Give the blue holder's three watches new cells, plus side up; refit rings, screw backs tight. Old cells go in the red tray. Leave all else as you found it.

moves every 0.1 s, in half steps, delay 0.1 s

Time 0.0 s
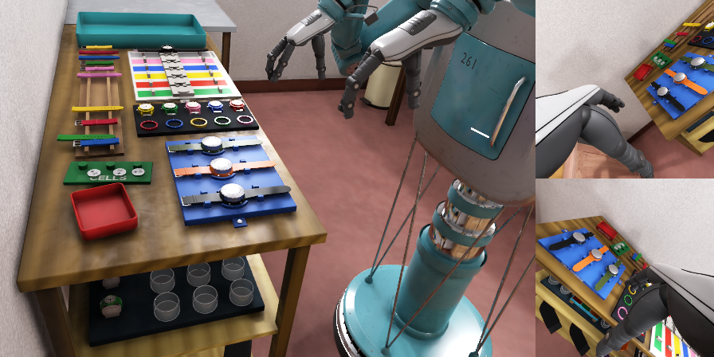C535 R527585476500600500406500467096t515488623i521606624m504606625e567588532 L550562396500600500594500533096t515512623i521394624m504394625e597519335

hold
B503497502
B509491506
B519482511
B528473517
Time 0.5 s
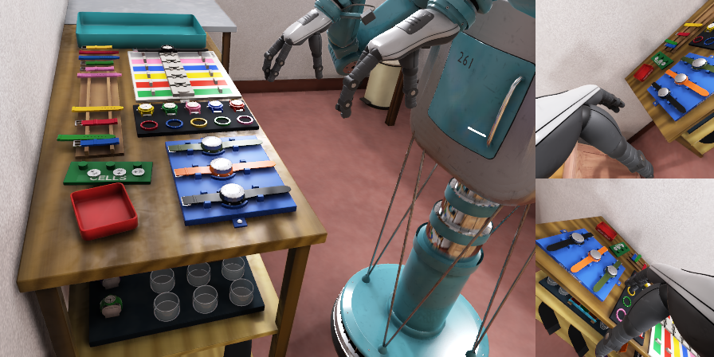C535 R524585476500600500406500466096t515488623i521606624m504606625e565588533 L548562397500600500594500535096t515512623i521394624m504394625e596519336

B536466521
B542461525
B545458527
B546457528
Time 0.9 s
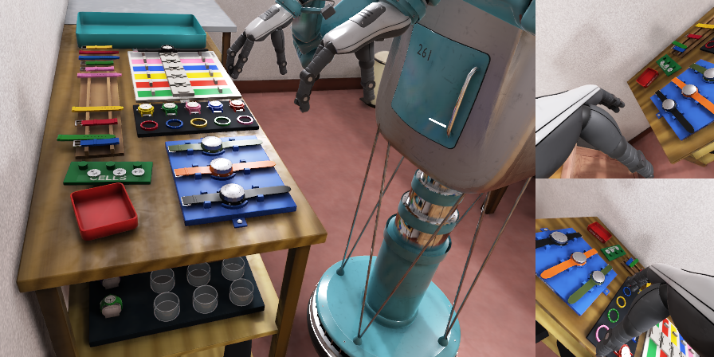C535 R502585477500600500409500459096t515488623i521606624m504606625e541588536 L531562399500600500591500541096t515512623i521394624m504394625e585519341

B545458527
B542461525
B537466522
B530472518
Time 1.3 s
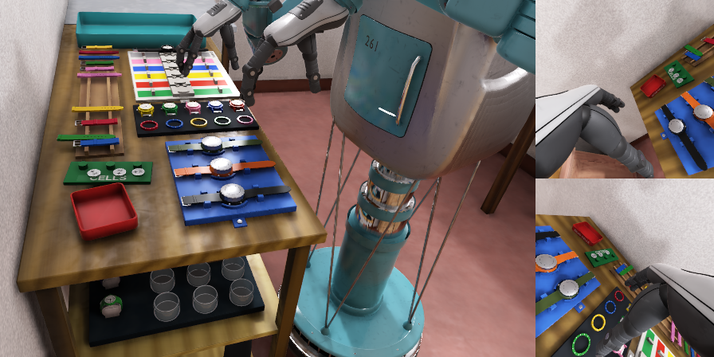C535 R476585475500600500412500452096t515488623i521606624m504606625e510588537 L511563401500600500588500548096t515512623i521394624m504394625e570519347

B522479513
B512488508
hold
hold
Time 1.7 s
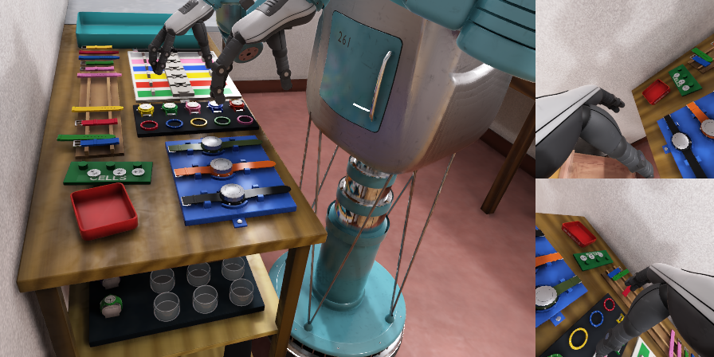C535 R465585474500600500414500449096t515488623i521606624m504606625e494588537 L502563401500600500586500551096t515512623i521394624m504394625e562519350

hold
hold
hold
hold
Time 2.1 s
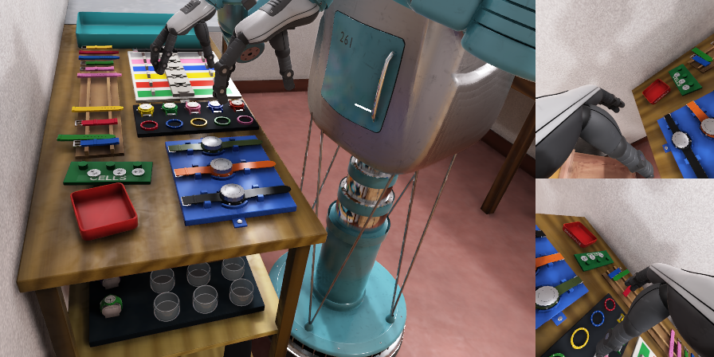C535 R466585474500600500414500449096t515488623i521606624m504606625e494588537 L503563401500600500586500551096t515512623i521394624m504394625e562519350

hold
hold
Li501500500
Lm501500500
Li502500500m502500500
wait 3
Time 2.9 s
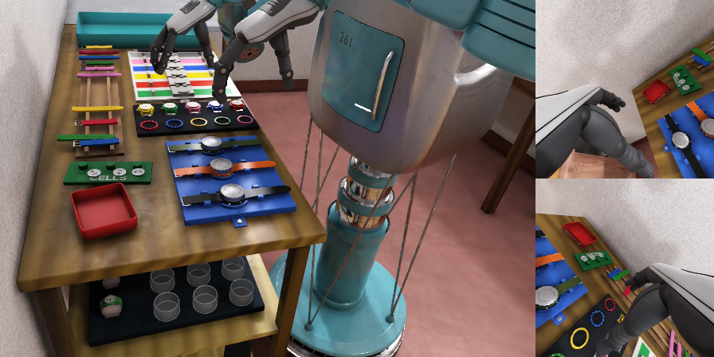C535 R466585474500600500414500449096t515488623i522605624m505606625e494588537 L503562401500600500586500551096t515512623i523394624m506394625e562519350

hold
hold
hold
Ri501500500
Rm501500500
Ri502500500m502500500
Rm502500500
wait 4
R508510489t500504501i500493501m500496500e497496506 L498516502500504500500t500496501i501507501m500504500
R517522478500502500500t500509501i500487501m500490500e495492509 L495534505500508500500t500491501i501513501m500510500
R529538463500504500500t500512501i501486501m500488500e493492507 L493558509500512500500t500488501i500514501m500512500
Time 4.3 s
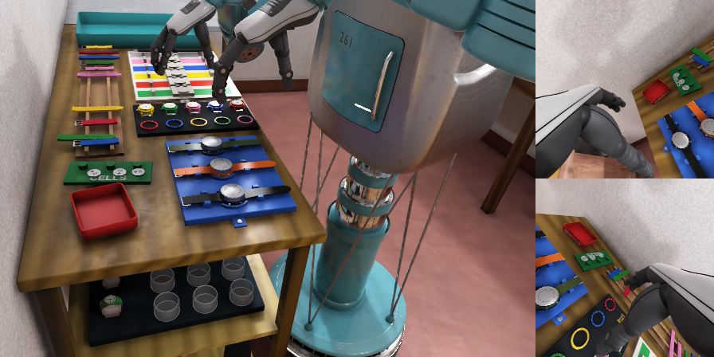C535 R467587473500600500414500449096t515490624i523601625m506604625e494587538 L503565401500600500587500549096t515510624i524399625m506396625e562521350

R537552450500504500500t500513500i501489500m500488500e504506488 L490578513500516500500t500487500i500512500m500512500
R544560441500506500500t500512500i500489500m500488500e518524470 L488592517500520500500t500488500i500511500m500512500
R546562437498506500500t500511500i500496500m500488500 L488596517500522500500t500489500i500504500m500512500
R546560439498504500500t500506500i500496500m500495500 L488598517500522500500t500494500i500504500m500505500
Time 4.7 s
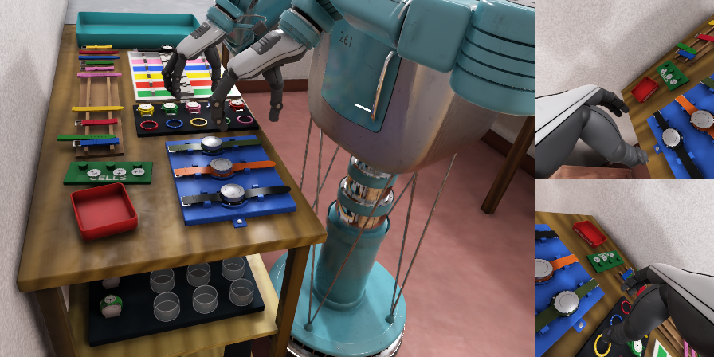C535 R473596464500600501412500452069t515504624i524587626m506590625e495589535 L501579403500600500592500540068t515496624i524414626m506410625e561528350

R543556447500504500500t500504500i500497500m500496500 L488598517502522502500t500496500i500503500m500504500
R531542460500504500500t500507500i500495500m500497500e534526468 L488592517502520502500t500493500i500505500m500503500e499548506
R522528473t500501500i500499500m500498500e529520478 L490584513500518500500t500499500i500501500m500502500
R510514487t500507499i500496499m500496499 L491564511500514500500t500494500i500504500m500504500
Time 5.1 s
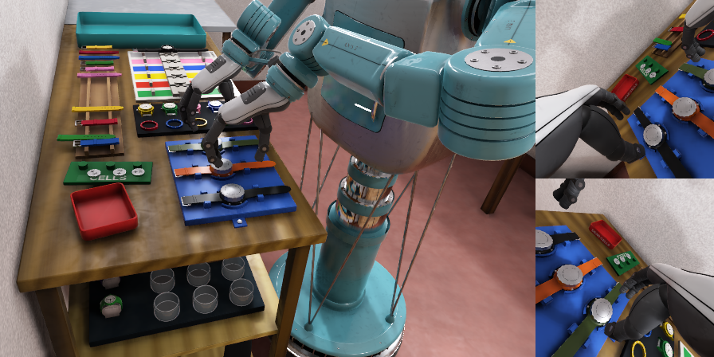C535 R482607453500600500411500455055t515512624i524582626m506583625e502595527 L498599407500600500597500525055t515488624i524419626m506417625e561540351

Rt500498500i500501500m501500500 L495542507500510500500t500502500i500499500m501500500
R500500500i500501500 L497520504
Rm500501500 Lm500499500
hold
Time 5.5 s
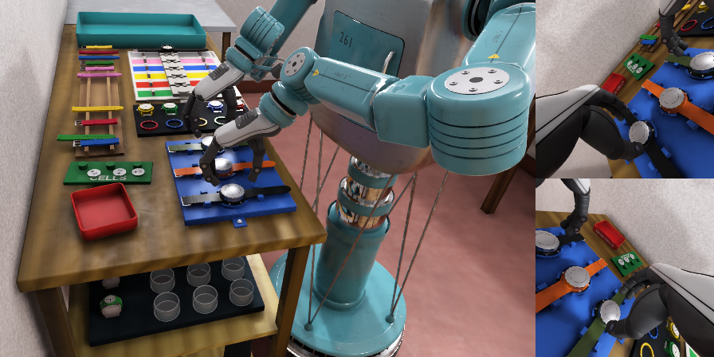C535 R483609451500600500411500455053t515514624i524581625m507581625e504596526 L497609408501600500598499518052t515487624i524419626m507419625e560545352

hold
R500506500 L500504500
R500514500 L500516500
R500516500 L500524500
R500512500 L500526500
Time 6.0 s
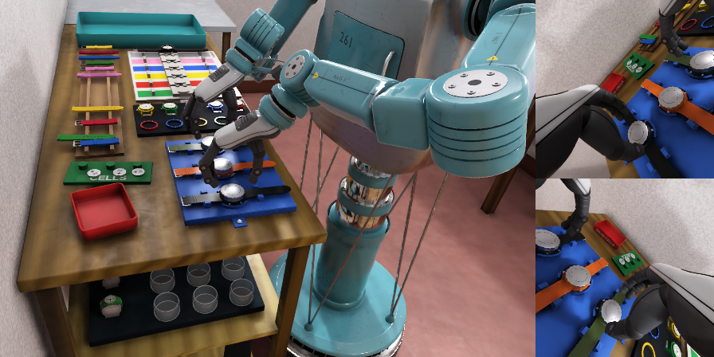C535 R483610451500600500411500455054t515512624i524581625m506581625e504596526 L497610408500600500598500518054t515488624i524419626m506419625e560546352

R500510500 L500524500
R500512500 L500520500
R500512500 L500516500
R500508500
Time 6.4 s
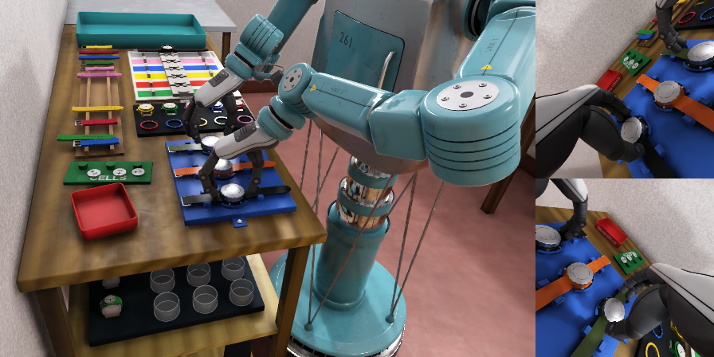C535 R483613451500600500411500455054t515512624i524581625m506581625e505597528 L497615408500600500598500518054t515488624i524419626m506419625e560549353

R500504500 L500506500
L500504500
R500502500
L500502500t500499500m501499500
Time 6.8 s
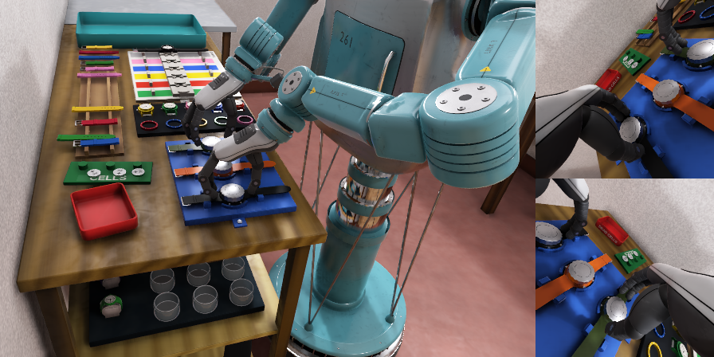C535 R483614451500600500411500455054t515512624i524581625m506581625e506597528 L497616409500600500598500518054t515488624i524419626m506419625e560550353

R500502500
hold
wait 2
R500502500 Lm500499501
hold
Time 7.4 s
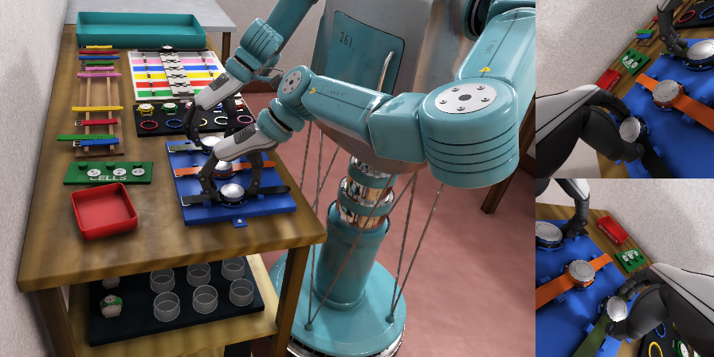C535 R483614451500600500411500455054t515512624i524581625m506581625e506597528 L497616409500600500598500518054t515488624i524419626m507419625e560550353

R498502500
R498502500
R500504500
Lm499499500
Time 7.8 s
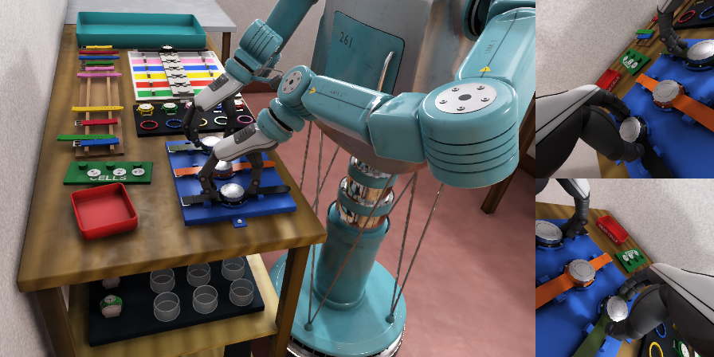C535 R483615451500600500411500455054t515512624i524581625m506581625e506597529 L497616409500600500598500518054t515488624i524419626m507419625e560550353

R500502500
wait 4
R500502500
hold
Lm501499501
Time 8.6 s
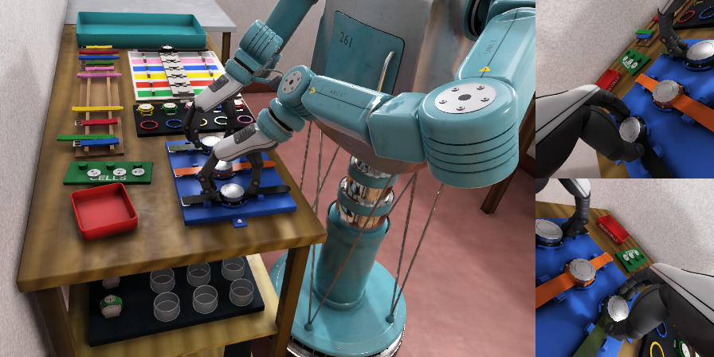C535 R483615451500600500411500455054t515512624i524581625m506581625e506597529 L497616409500600500598500518054t515488624i524419626m506418625e560550353

hold
hold
R500502500 Lm500499500
hold
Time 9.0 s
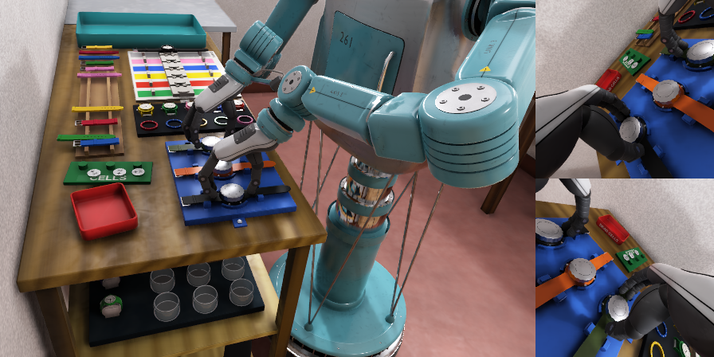C535 R483615451500600500411500455054t515512624i524581625m506581625e506597529 L497616409500600500598500518054t515488624i524419626m507418626e560550353

hold
hold
R500494498500494500500 L502496498502506500500
R500490498500486500500 L502492498502514502500
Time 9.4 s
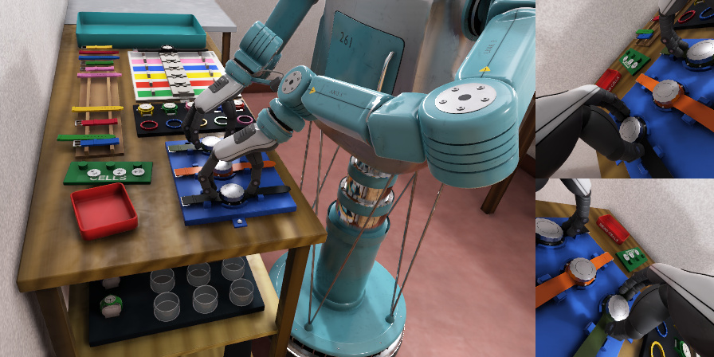C535 R483616451500600500411500455054t515512624i524581625m506581625e506597529 L497616409500600500598500518054t515488624i524419626m506418625e560550353

R500492500500472500500 L500492498500536502500
R500498502500456500500 L500496502500558500500m500501500
R500500500500438500500 L500500500500580498500e515444480
R500500500500428500500 L502502500500594498500
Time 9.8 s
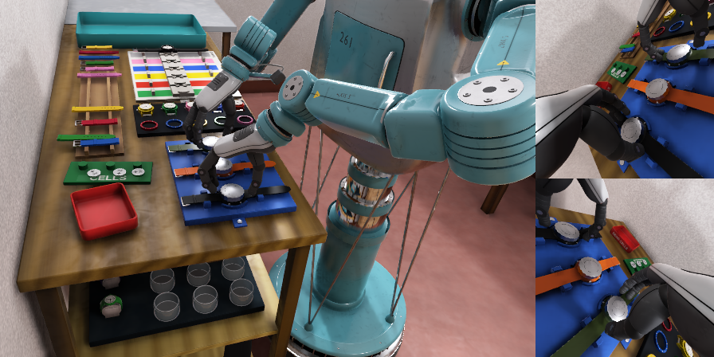C535 R483614451500600500429500429054t515512624i524581625m506581625e501593536 L497615409500600500598500478054t515488624i524419626m506418625e564543349

R498500500498444500500 L498498500502580502500
R498500500498468498500 L498496500502554502500e472434511
R500500500500482498500 L500498500500540500500
R500500502500486500500 L500500498500538500500e465444522
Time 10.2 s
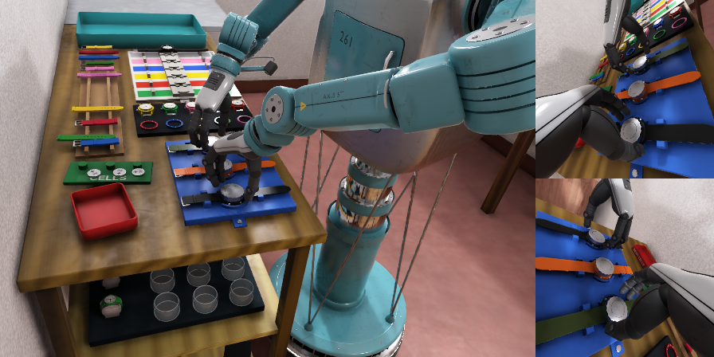C535 R483614451500600500453500412054t515512624i524581625m506581625e496587542 L497615409500600500578501437054t515488624i524419626m506418625e560528350

R500500502500486500500 L498500498500536500500e480474514
R500500500500486500500 L496500499500536500500
R500500498500490500500 L500500502500550500500e518570488
L502502502500564500500e519598492
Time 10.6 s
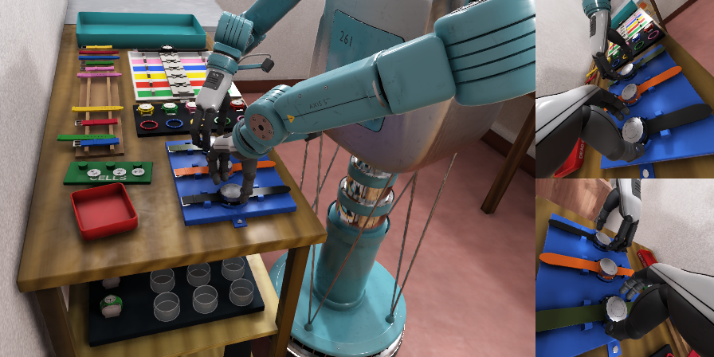C535 R483614451500600500461500408054t515512624i524581625m506581625e495586543 L497615408499600500561500421054t515488624i524419626m506418625e557526352

L502500498500574500500e505588507
L502498500500586500500
L502500502500602502500
L500500502500596502500
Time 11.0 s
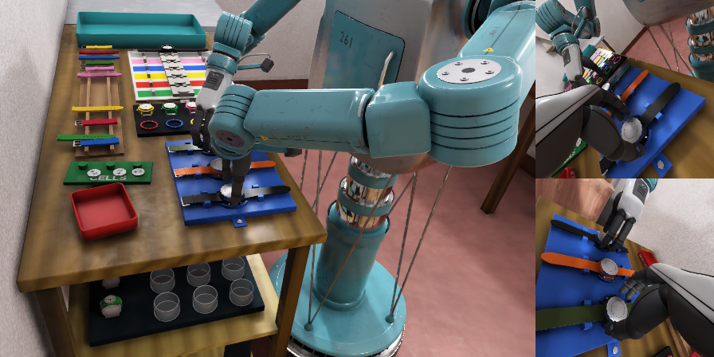C535 R483614451500600500461500408054t515512624i524581625m506581625e494586543 L497615408500600501508501400054t515488624i524419626m506418625e558543353

R500500500 L500500500500576500500e445504547
L500500500498546500500
L500500500498520500500
hold
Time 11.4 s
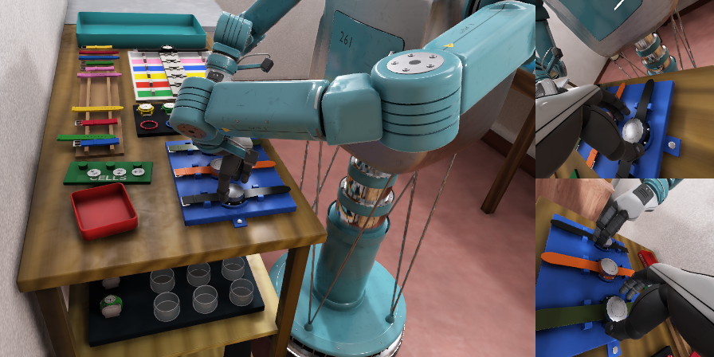C535 R483614451500600500461500408054t515512624i524581625m506581625e494586543 L497615409500600501462501407054t515488624i524419626m506418625e547546362

hold
hold
R500506500t500502500i500499500m500499500 L500506498t500499500i500501500m500501500
R500512500t500506500i500494500m500494500 L501512496498500500500t500496500i500502500m500502500
Rt500512500i500488500m500489500 Lt501483498i499508499m500508498
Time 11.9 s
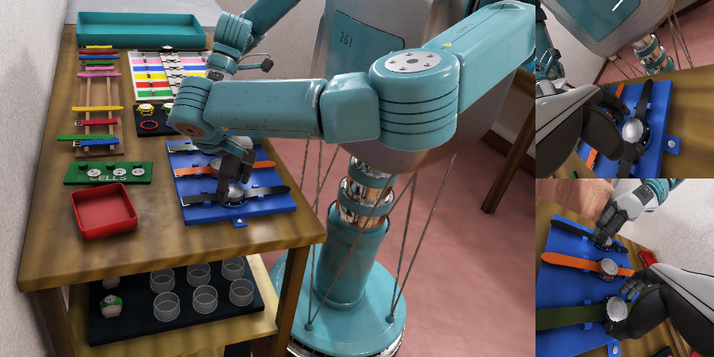C535 R483615451500600500461500408054t515512624i524581625m506581625e494586543 L497615409500600501462500408054t515488624i524419626m506419625e547546363

Rt500508500i500492500m500492500 L500504500t500496500i500504500m500505500
R500500500t500509498i499496499m500497499 Lt500497500i500508500m500508500
Rt502523494i499491498m500492497 Lt499498500i500501500m500501500
Rt503536487i498484495m499485494 Lt501481496i499508498m500506498
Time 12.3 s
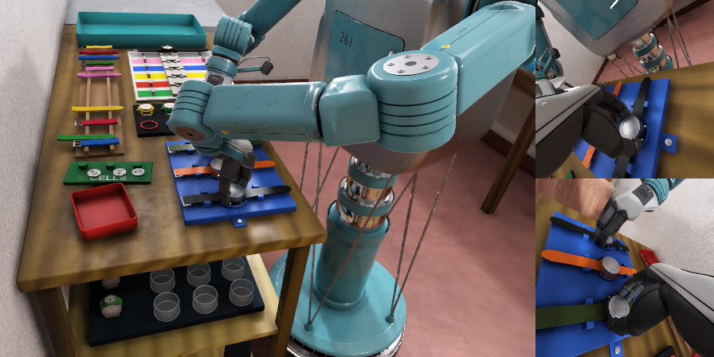C535 R483616451500600500461500408039t515520624i524574625m506574625e495586544 L497616408500600500462500408040t516481624i524426626m506426625e547546363

Rt504536487i498482495m499483494 Lt503466490i499513497m499512496
Rt505537486i498479494m500480493 Lt504462486i498518496m499516495
R500500500500498500500 L500500500500498500500t503464486m500516494
R500500500500488500500i497480495 L500500502500488500500t503463485i498521495m500519494
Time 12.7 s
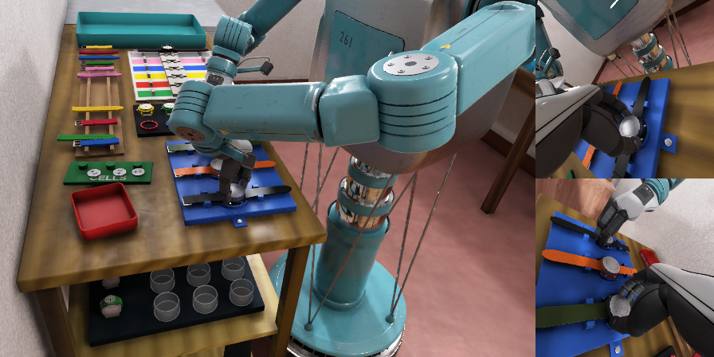C535 R483616451500600500461500408036t514522624i524573625m506573624e495586544 L497616408500600500462500408036t516477624i524426625m506426625e547546363

R500500498500474500500t504535487i497482495m499482494 L500502502500476500500
R500500498500458500500t503533489i497483496m499484495 L500502502500458500500t503464486
R502502500500444500500t501532489i498484496m499486495 L500502502500442500500t504466487i497518495m500517494e541492463
R502502498500424498500t499530490i498485496m500488496 L498502502502424502500t507468489i497515496m500515495
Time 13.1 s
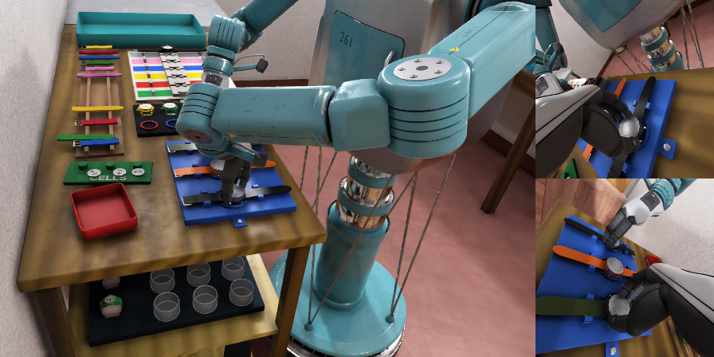C535 R483616451500600500478500403035t519522624i524572625m505571624e492583545 L497616408500600499477499403035t512477624i525427625m506426625e550546360

R504500499500410498500t495526492i499487497m501491497 L498502502502412502500t508477494i498510498m499511497
R504500499498412498500t492520495i499490499m502494499 L498500502500412500500t505492499i499503500m499504499e545468464
R502498500498420500500t491517496i500492499m502496499 L498500500500418500500t502500500i500499500m499500500e521442477
R500498500500428500500t494515497i499493499 L500500500500426500500
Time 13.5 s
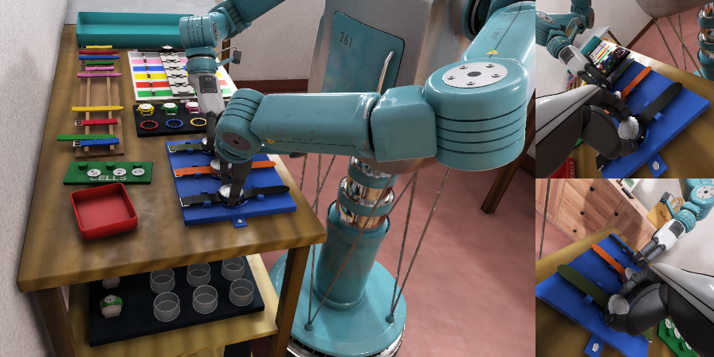C535 R483616451500600500540500408036t517521624i524572625m505572625e482575541 L497616408500600499540499409037t510479624i525428625m506426625e560539351

R498498498500436500500t497512498i499495499m501495499 L502498500502436500500t505496500i499501500e511468489
R500500498500444500500t499510498 L502498500502446500500t506490499i498504499m500503499e522510489
R500500498500456500500t500512498 L500500500502458500500t506481497i498508499m500508498
R500500498500470500500t500513497i499495499m500494498 L498500500502468500500t504473493i498513497m500512497
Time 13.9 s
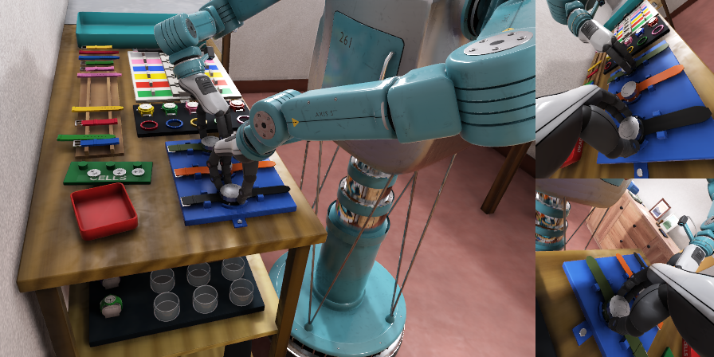C535 R483616451500600500572500431037t514520624i524572625m506573625e479574534 L497616408500600499572499431038t512479624i525427625m506425625e562536349

R500500500500484500500t501515497i499494499m500494498 Li498514497
Rt501516497 L498498500500494502500t503476493i498513497
Rt501517497i499493499m500493498 L500500500t503478494m500510497
Rt500517496i499493498 L500500500t502479495i498511498m500509498
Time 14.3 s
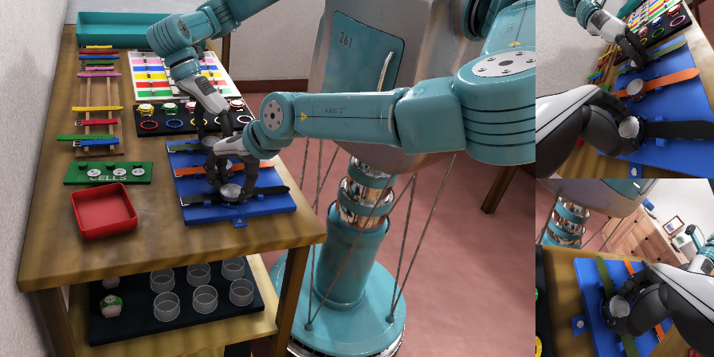C535 R483616451500600499582500442037t514520624i524572625m506573625e478573531 L497616408500600500581500442036t512477624i525427625m506426625e565539348

Rt500515497 Lt502482496i498510498m500508498
Rt500507499i499497499m500497499 Lt501492498i499504499m500504499
Rt500499500i500500501m500501500 Lt501500500i501500500m500500499
R502498498t500499500i500501500 Lt500501500i500499500m500499500
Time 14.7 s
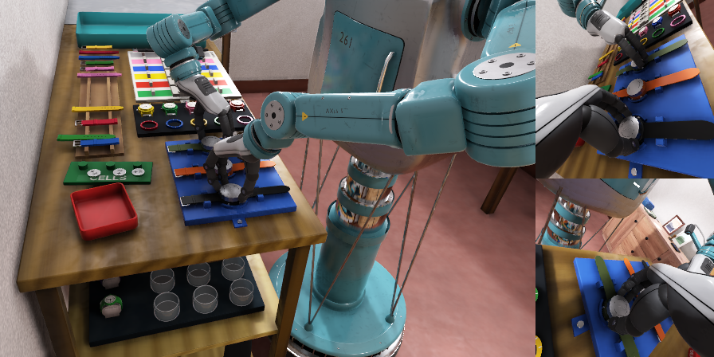C535 R483616451500600500581500442037t515520624i524572625m506573625e478573531 L497616408499600500581501442036t512478624i524427625m506426625e565539348

Rt500499500i500502500m500502500 L500498500t500501500i500498500m500498500
R500500500t500499500i500503500m500502500 Lt500501500i500498500m500498500
Rt500497500i500504500m500504500 Lt500503500i500496500m500496500
Rt500496500i500505500 Lt502506500m500496500
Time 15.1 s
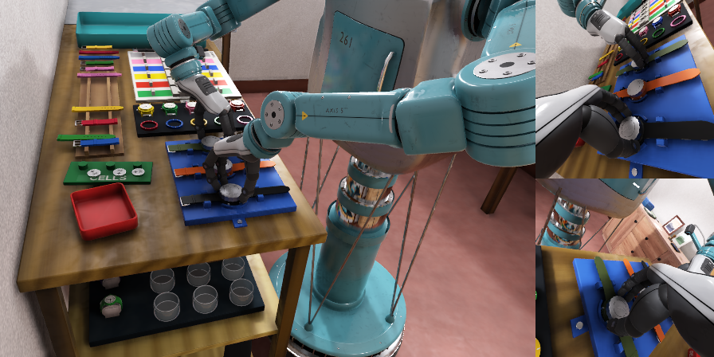C535 R483615451500600499582500442042t515517625i524574625m506575625e478573530 L497616408499600500581501442041t512480624i525425625m506423625e565539348

Rt500497500m500503500 Lt503505500i499498500m500499500
Rt500499500i499502500 Li499499500
Lt501501500
R500500500502506500500 L500502500500506498500t501500500m501500500
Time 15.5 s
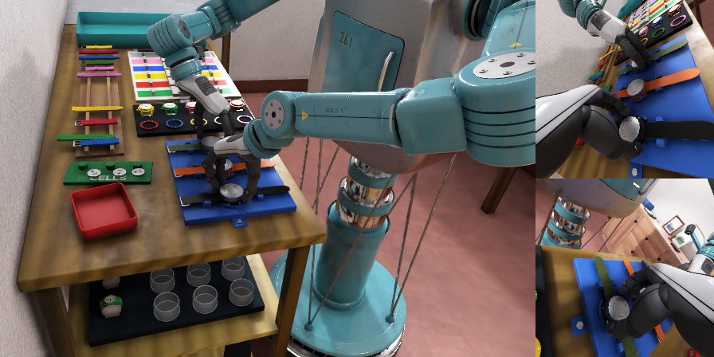C535 R483616451500600499581500442050t515514625i524579625m506579625e478573530 L497616408499600500581501442049t514485624i524422625m506421625e565539348

R500500500500514500500 L500502500500514498500
R500502500500530500500 L500502500500528500500
R500502500500544500500 L500502500500544500500
R500500500500552500500 L500500500498552500500e487502508
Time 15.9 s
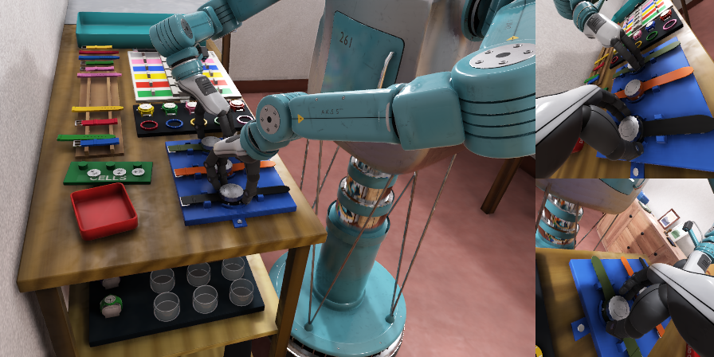C535 R483616451500600500575500433050t515514625i524579625m506579625e478574533 L497616408500600500575500434049t515485624i524422625m507421625e563536349

R500500500500556500500 L498498500500556500500e499538506
R500500500500568500500 L500500500500570500500e498570512
R500500500500586500500 L500502500500588500500e478572527
R500500500500602500500e542530536 L502500502500602500500
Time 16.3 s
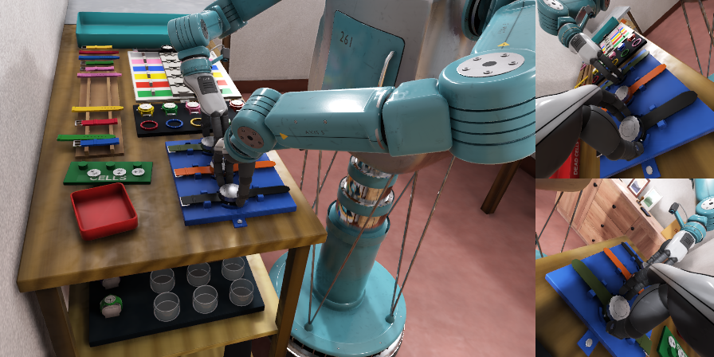C535 R483616451500600501541501409050t515514625i524579625m506579625e482575541 L497616408500600499541499409049t515485624i524422625m507421625e561542351

R500498500498610500500 L500498502500612500500
R500498500498598500500t501506500i500495500m500495500 L500498500500598500500t500495500i500505500m500505500
R498500500498564500500 L500500500500562500500
R498500500500522500500i500495500m500495500 L500502498498522500500t500495500i500505500
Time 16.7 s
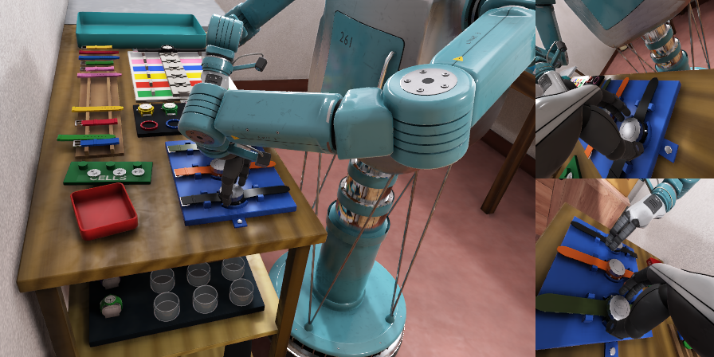C535 R483616451500600500465500407045t515517625i524577625m506577625e493584544 L497616408500600501465501406044t515483624i524424625m507423625e548550363

R500502500502486500500i500499500m500499500 L500502500498488500500t500499500i499500500m499500500
R500502500502452502500t500508498i500497499m500497499 L500502500498454500500t500494499i500502500m500501500e532496470
R502504500500418500500t501515497i500494499m500494498 L500502498500418500500t501487498i499505499m500505499
R500502500500400500500t500518496i499492499m500492498 L500502498500398502500t501483496i499508498m500508498e572486441
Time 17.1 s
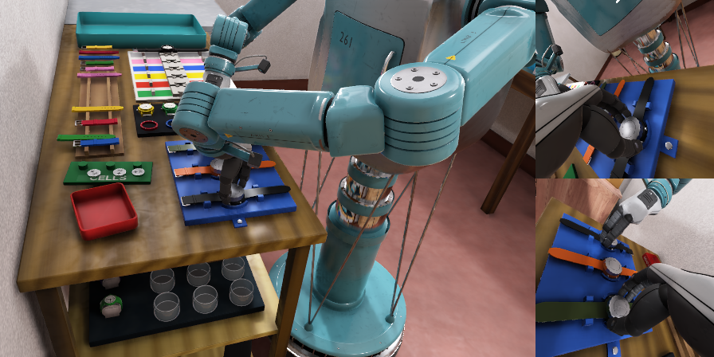C535 R483616451500600501482500402039t516520624i524574625m506574625e488579546 L497616408500600499481499402039t515480624i524426625m506426625e554549358

R498500500500400498500i499492499m500492498e457466476 L500500500500400502500i499508498
R498500498498408498500t500517496i499491498m500491497 L500500500500408500500t502483496i499510498m500509498e543460463
R500500498498416498500m500491498 L500500500502418500500
R500500498500424500500i499493499 L502500500502426500500t503483497e524480483
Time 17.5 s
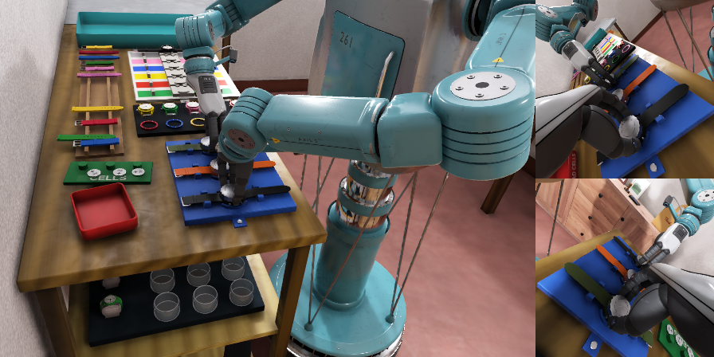C535 R483616451500600500541500409037t516521624i524572625m506573625e482574542 L497616408500600498542499409037t514479624i524427625m506427625e562544351

R500500498500430500500 L502500502502432500500e532522488
R502500498500438500500t499509499i500496500m500496499 L500500500502438500500t502491499i499505500m500505499
R502500498500450500500t500501500i500499500m500500499 L498500498502448500500t500499500i500501500m500501500
Rt500499500i500501500m500501500 Lt500500499i500499500m500499500
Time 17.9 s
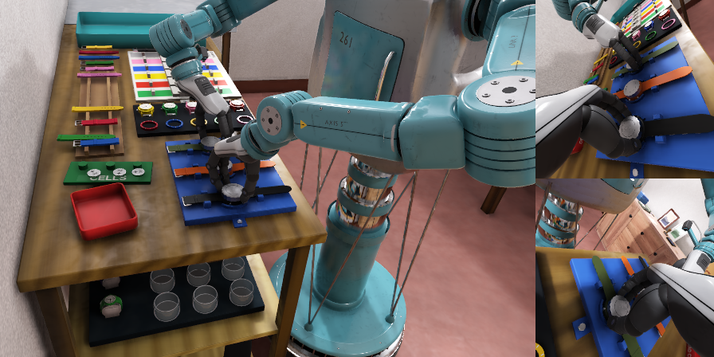C535 R483616451500600500580500440037t517521624i524572625m506573625e477572531 L498616408500600499580500440037t515480624i524427625m507427625e568546348

R502500498502504500500i500502500m500502500 L498500498500504500500t500501500i500498500m500498500
R502498500502532500500t499499499i500502499m500503500 L500500500500532500500t501501500i500497500m500498500
R500498500500552500500t499499500i500503500m500503500 L500500500500554500500t500502500i500497500m500497500
R500500500498564500500t499498500i500503500 L498500498500564500500t500502500m500497500
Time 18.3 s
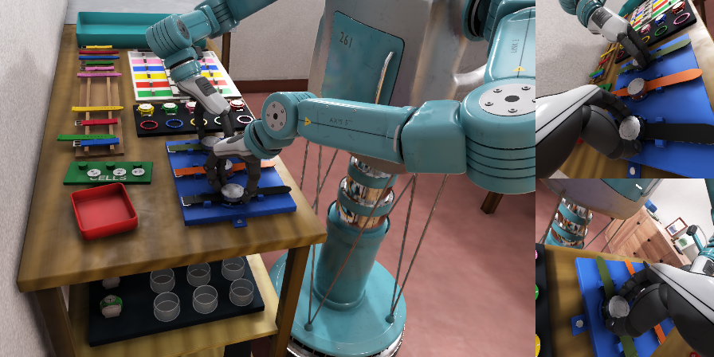C535 R483616451500600500581500441042t517518624i524574625m506575625e477572531 L497616408500600500581500441041t514482624i524425625m507425625e568546348

R500500500500570500500 L496498497500568500500t500502500
R500500500500578500500i500502500m500501500 L498498500500578500500t501502500i500499500e477534521
R500500500500586500500t499499500m500502500 L500498502500588500500
R500502502500596500500t499499500 L502500502500598500500i500499500m500499500
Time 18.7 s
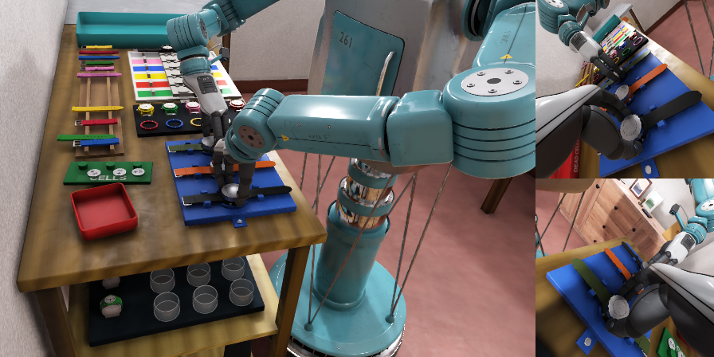C535 R483616451499600500542501409046t516516624i524577625m506577625e481574541 L497616408500600499543499410046t514484624i524423625m507422625e563545351

R500500500498606500500i500501500 L500500502500606502500
R500500500498596500500t499505500i500495500m500496500 L500500502500596500500t500495500i500505500m500505500
R498498498498570500500i500495500 L500500502500570500500
R498500500500530500500t500505500i500495500m500496500 L500500500500530500500i500505500m499505500
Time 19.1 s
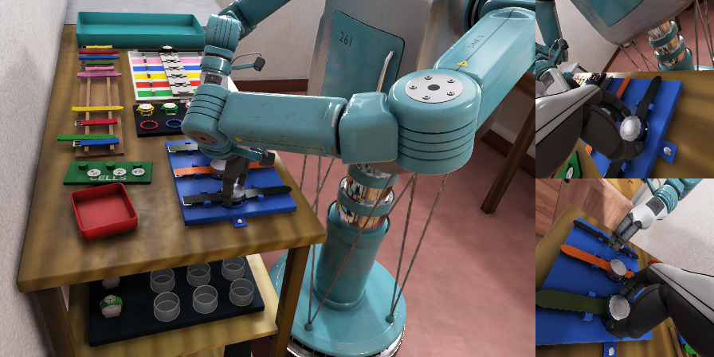C535 R483616451500600500474500403046t515516624i524577625m506578625e489580546 L497616408500600500474500403046t515484624i524423625m507422625e551550361

R500500500500492500500t501500500i500501500m500501500 L500502498498492500500i499501500m499501500
R500502500500452500500t501506499i499498500m500498500 L500502498498452500500t500491499i499504499m500503499e535496466
R500502500500414500500t501513498i499494499m500495499 L500502498500414500500t501484497i499507499m500506498
R498500500500398500500t501518496i499491498m500492498e455454490 L500502498500396500500t502483497i499508499m500507498
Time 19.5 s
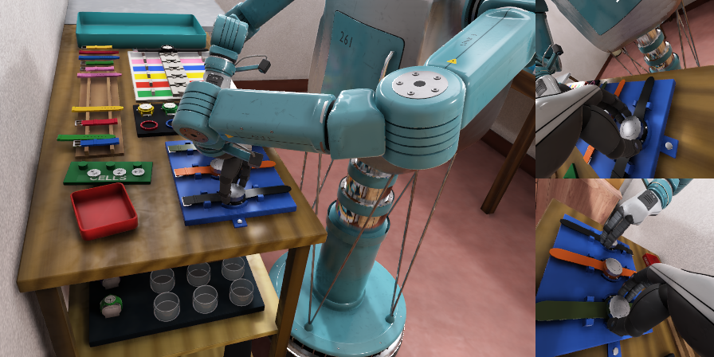C535 R483616451500600500483500401039t516520624i524574625m506575625e486577546 L497616408500600499483499401038t514480624i524426625m506427625e554550357

R498500500500400500500 L500502498500398500500t503482496i499510498m500509497
R500500498498404500500t500517496i499491498m500491498 L500502500500406502500i499511498m500509498
R500500498498410498500 L502502500502414502500t503484497i499510498
R501498496500418498500t499517496 L502500502502420500500t503485497m500507498e535502482
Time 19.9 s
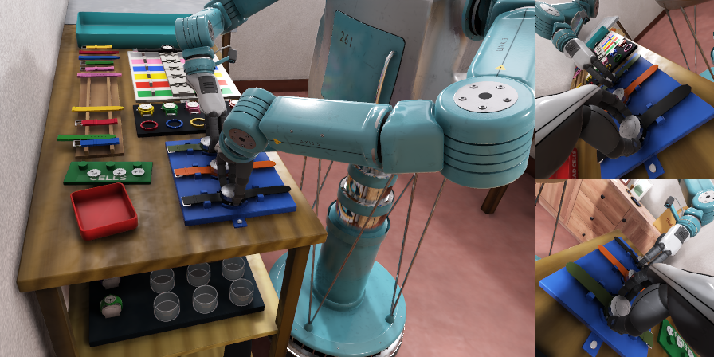C535 R483616451499600500544500410036t517522624i524572625m506574625e480572542 L497616408500600499545499411036t514479624i525427625m507427625e564548351

R501498496500424500500t499513497i500494499m500494498 L502502502502426498500t502489498i499506499m500505499e535538494
R500498498500438500500t500505500i500498500m500498500 L500500500502440500500t501496500i499502500m500502500
R500498498500460500500t500501500i500501500m500501500 L500500500502460502500t501500500i500499500m500499500
R502498498500492500500t499500500i500502500m500502500 L498500500500492500500t501501500i500498500m500499500
